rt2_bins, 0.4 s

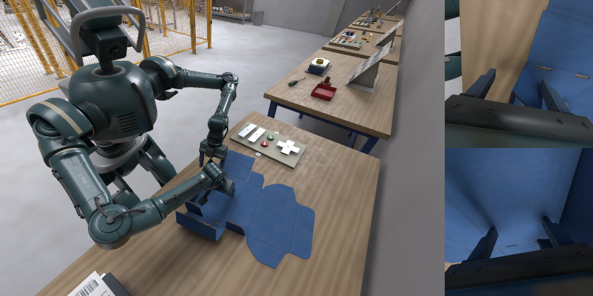R 446 24 18, -1 42 -91, -100 -4 0, 84. L 356 97 35, 0 -25 -97, 100 1 0, 84. Base. Camera 632 -442 697, -29 69 -67, 90 43 5

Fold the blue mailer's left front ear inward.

0 128 128 128 128 128 128 60 127 109 129 122 128 128 61 128 128 128
